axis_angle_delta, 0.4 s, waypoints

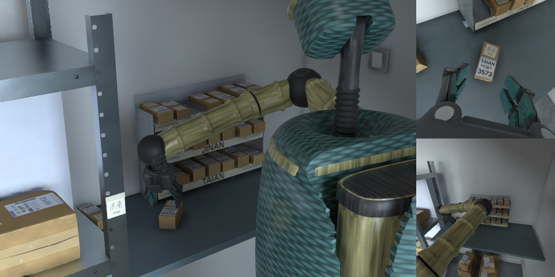R 732 116 115, 38 -27 -88, -58 -81 0, 73. Base. Camera -758 665 910, 85 -40 -35, -43 -90 -1

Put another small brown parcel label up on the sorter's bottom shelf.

position: 0.1 -0.2 -8.2; rotation: 0.03 0.59 0.81 0.1
base: 0.0 0.0 0.0
